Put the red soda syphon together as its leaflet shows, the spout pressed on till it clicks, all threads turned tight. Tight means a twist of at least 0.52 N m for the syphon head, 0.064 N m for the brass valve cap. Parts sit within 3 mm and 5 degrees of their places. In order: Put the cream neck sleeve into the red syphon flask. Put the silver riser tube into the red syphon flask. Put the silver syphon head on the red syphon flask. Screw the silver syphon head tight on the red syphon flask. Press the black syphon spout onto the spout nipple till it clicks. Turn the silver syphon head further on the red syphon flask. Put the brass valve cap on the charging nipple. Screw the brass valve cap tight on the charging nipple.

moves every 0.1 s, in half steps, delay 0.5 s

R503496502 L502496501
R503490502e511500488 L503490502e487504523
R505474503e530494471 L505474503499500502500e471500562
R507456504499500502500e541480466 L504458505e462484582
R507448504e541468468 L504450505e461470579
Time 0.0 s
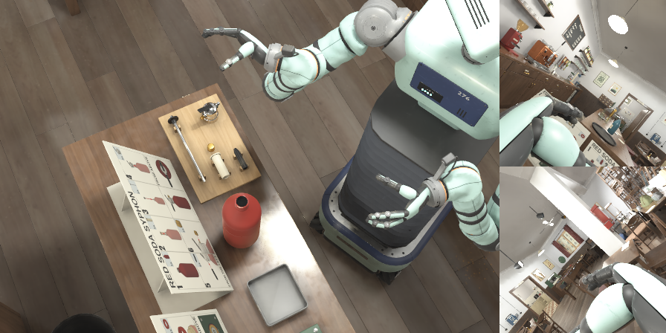C566 R484795448408491461461504592081t513490603i518589604m503590605e524866470 L571817371403502525526508596081t513510603i518411604m503411605e656882375

R503452502e539466472 L503452502e466462571
R501462498e538470483 L501460498e476462562
R499476495e535480492 L500476496e488468558
R499492497e527494490 L499494497e487486546
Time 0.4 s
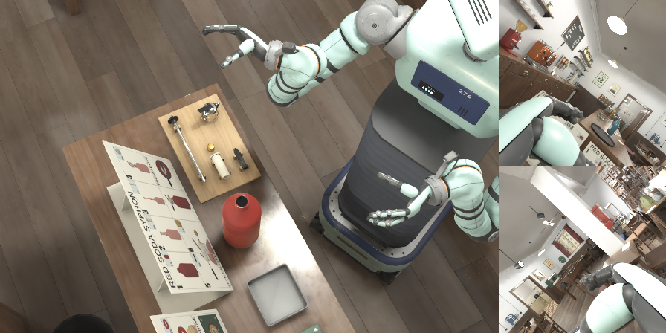C566 R484790448408491461461504592081t513490603i518589604m503590605e529864464 L571812372403502526526509596081t513510603i518411604m503411605e650881385

Re512502491 Le490498522
L503500499501500498500
R503494499500500500500
L503494502
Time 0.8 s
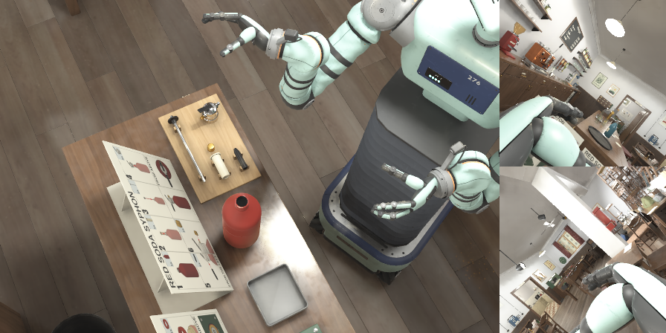C566 R484782448408491461461504592081t513490603i518589604m503590605e537857460 L571803372403502526526509596081t513510603i518411604m503411605e645873400

hold
Le513500482
Le518500473
hold
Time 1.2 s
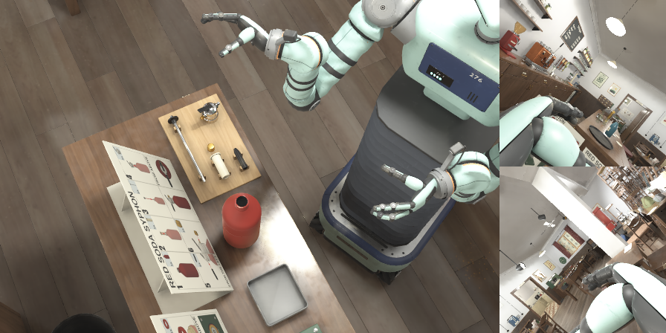C566 R484782448408491461461504592081t513490603i518589604m503590605e539858458 L571804371403502526526508596081t513510603i518411604m503411605e644873403

R503498499
hold
hold
hold
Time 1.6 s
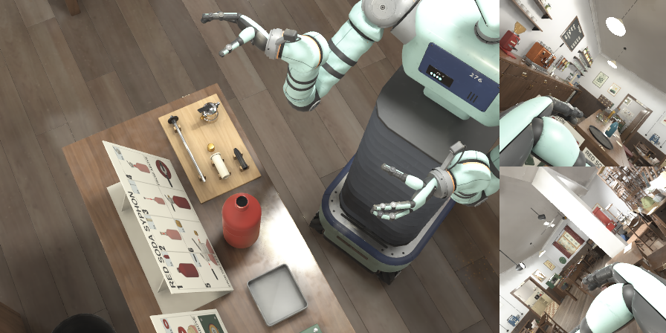C566 R484782448408491461461504592081t513490603i518589604m503590605e539858458 L571804372403502526526508596081t513510603i518411604m503411605e646873400

B504500495
B515498484
B527496470
B538494457
B547493447
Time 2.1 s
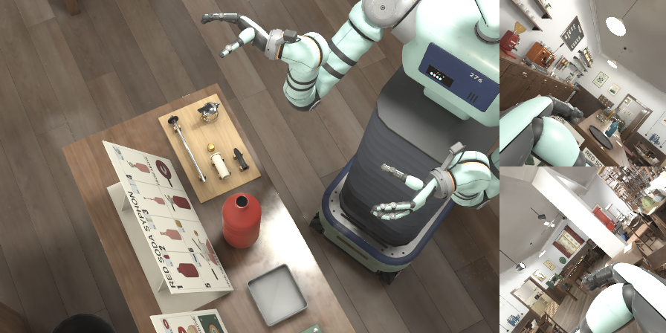C566 R484782448408491461461504592081t513490603i518589604m503590605e539858458 L571804371403502526526508596081t513510603i518411604m503411605e646873399

B554492440
B558491436
B558490436
B554491439
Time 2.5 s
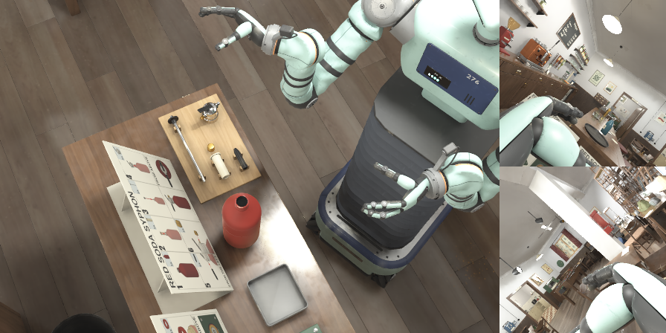C566 R479781453406491468467504594081t513490603i518589604m503590605e531858460 L561803371405502532532509594081t513510603i518411604m503411605e632873391

B548492446
B540494455
B530496467
B518498481
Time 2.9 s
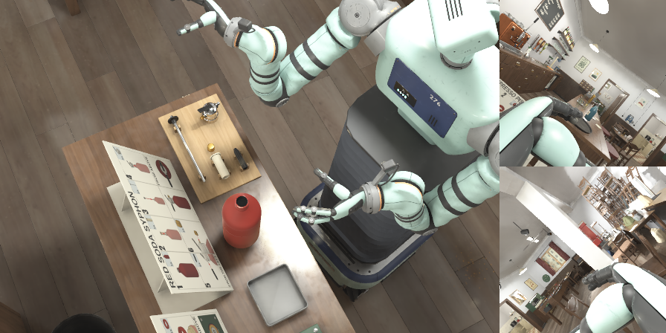C566 R459782466401491486485503599081t513490603i518589604m503590605e513858464 L524804370413502549549508587081t513510603i518411604m503411605e599873377

hold
hold
hold
hold
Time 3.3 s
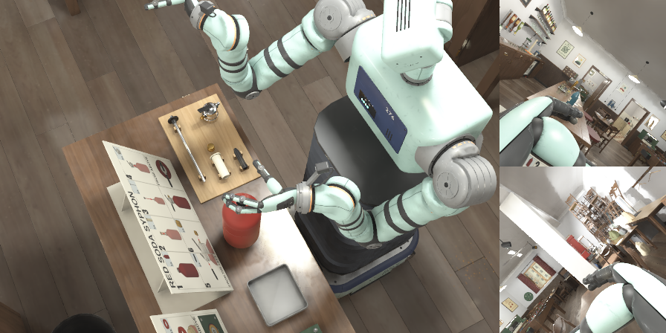C566 R445783481400492501501504600081t513490603i518589604m503590605e500858469 L495804376422503562562508578081t513510603i518411604m503411605e574873372

hold
hold
hold
hold
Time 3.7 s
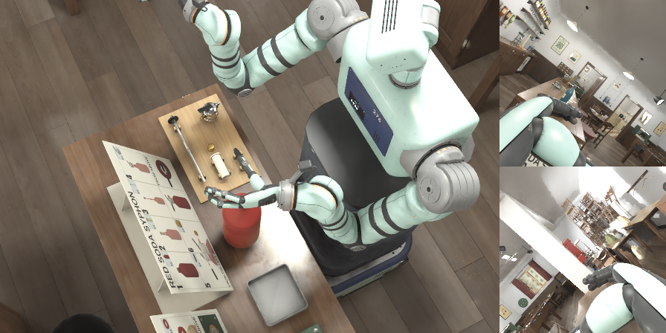C566 R446782483400491503503504600081t513490603i518589604m503590605e499858469 L493803377423502564564508577081t513510603i518411604m503411605e571873371

hold
hold
Li500499500
Lt500505498i500494497m500497498
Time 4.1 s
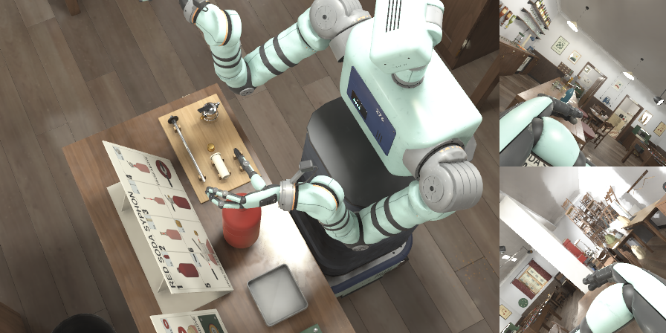C566 R444782483400491503503504600081t513490603i518589604m503590605e499858470 L491804377423503564564508577081t513510603i518411604m503411605e571873371

Lt500512494i500486493m500490495
Lt498516490i500482488m500484490
Lt499515489i500483487m500484488
Lt500510492m500489491
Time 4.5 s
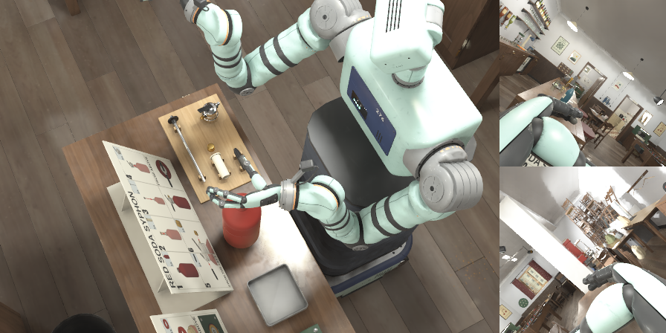C566 R445782483400491503503504600081t513490603i518589604m503590605e499858469 L492804377423502564564508577081t513510603i518411604m503411605e571873371

Lt501505495m500494495
Lt501503497m500497498
hold
R501510491505496496500t500504501i500496501m500496500 L498508492e510504478
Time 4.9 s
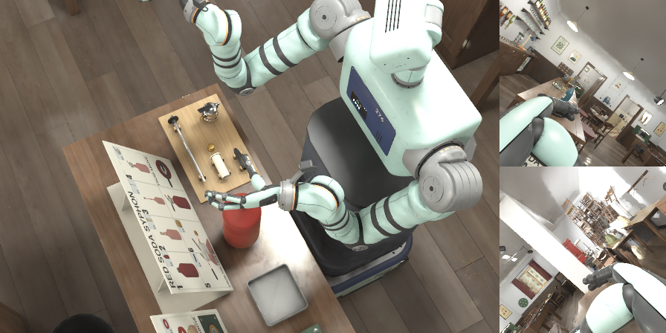C566 R445782483400491503503504600081t513490603i518589604m503590605e499858470 L492804377423502564564508577081t512523596i518397597m503398598e571873371

R494546466520486486500t500510501i500490501m500490500 L484536475501502498500e536510430
R490576446532478477500t500511501i500487501m500488500 L474562462501504498500e555508396
R491584439536474474500t500512500i500488500m500488500 L477572456501504498500e565500392
R495586441536472474500t500511500i500489500m500488500 L483576458500504496500e562498420
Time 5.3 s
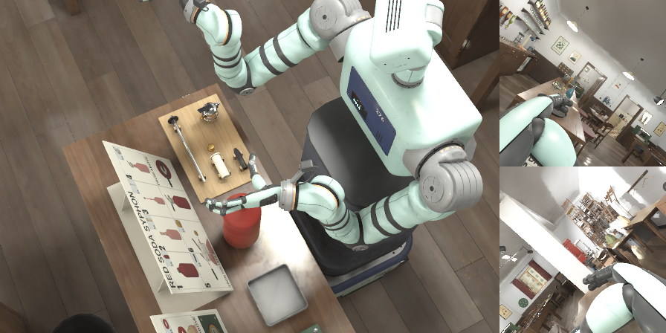C566 R445782483400491503503504600081t513490603i518589604m503590605e499858470 L492804377423502564564508577081t513531590i518390590m503390591e571873371

R499590446535470476500t500511500i500490500m500488500 L491578463499506497500e559502453
R503592451535466476500t500508500i500496500m500497500 L499580469501506498500e560506472
R507592451534462478500t500501500m500499500 L508582474502504497500e560506477
R514592452533460480500t500502500i500498500m500498500 L519582479500504496500
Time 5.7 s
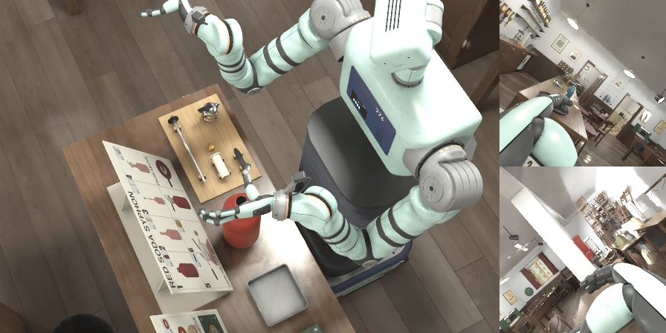C566 R443795474400504491491487599066t513500605i518577606m503579605e508867477 L487814371424503565565507575081t513532589i518390589m503390591e582874352

R519594455534460481500t501513498i500490498m500494499 L528582484499504497500
R525594457532458481500t500500499i500499500m500499500 L537578489499504497500
R532594461528454484500t500499500i500501500m500499500 L545574494500504496500
R536594465527452485500e542482584 L551572499500504496500
